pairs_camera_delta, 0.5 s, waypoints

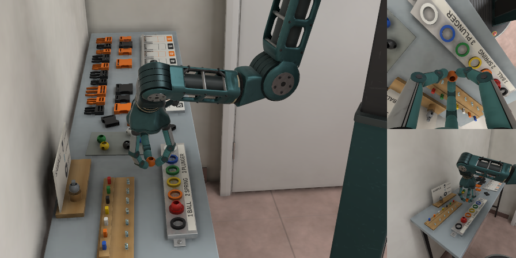R -101 70 1203, 0 86 51, 34 48 -81, 19, tips 0 -17 152, 17 10 152, -15 9 152. Base. Camera 738, 0 -86 -51

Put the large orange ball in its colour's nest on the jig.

position x=+57 y=+54 z=-55 rotation rx=-0.3 ry=+3.1 rz=+1.6 grip=-15 thumb thumb_x=+0 thumb_y=+6 thumb_z=-3 index index_x=-8 index_y=-4 index_z=-4 middle middle_x=+9 middle_y=-5 middle_z=-5 | base forward=+0 left=+0 turn_left=+0.0
